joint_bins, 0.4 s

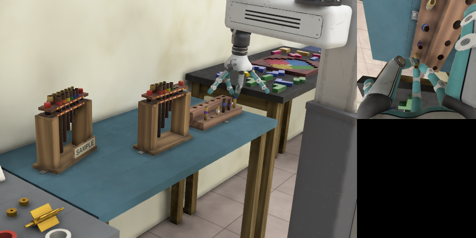R joints 31 77 70 0 33 -3, 583 -310 706, 0 0 -100, 88 -47 0, 10, tips 0 -13 147, 112 -36 130, 8 10 147, -8 11 147, -113 -37 129. Torso joints 770. Base. Camera -609 1001 1223, 71 -61 -34, -64 -77 5

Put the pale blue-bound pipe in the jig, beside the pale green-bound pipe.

128 127 129 128 128 128 0 128 136 123 122 131 134 124 123 124 132 123 124 135 130 133 128 128 128 128
